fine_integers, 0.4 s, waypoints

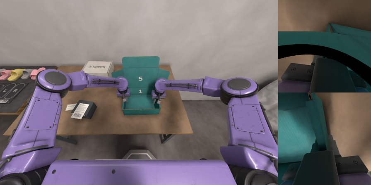R 521 -139 27, 0 2 -100, 3 -100 -2, 24. L 540 116 21, 0 0 -100, 3 -100 0, 14. Base. Head 0 53. Camera 117 0 674, 61 0 -79, 0 -100 0
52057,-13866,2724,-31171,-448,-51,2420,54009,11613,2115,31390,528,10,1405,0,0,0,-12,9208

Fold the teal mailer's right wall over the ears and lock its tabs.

52275,-14038,596,-31407,-442,107,1538,54192,11780,894,31443,535,-12,1105,1,0,2,-11,9205
